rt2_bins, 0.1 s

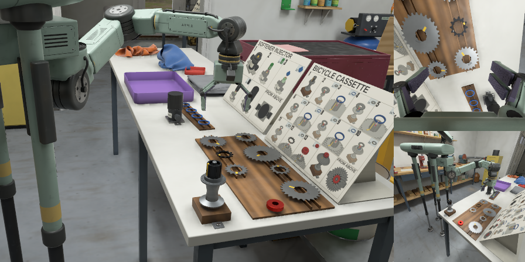R 669 -172 930, -1 1 -100, -71 70 1, 120. Base. Camera -237 -908 1322, 68 63 -37, 70 -72 5

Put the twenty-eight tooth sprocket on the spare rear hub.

0 134 111 122 128 127 135 0 128 128 128
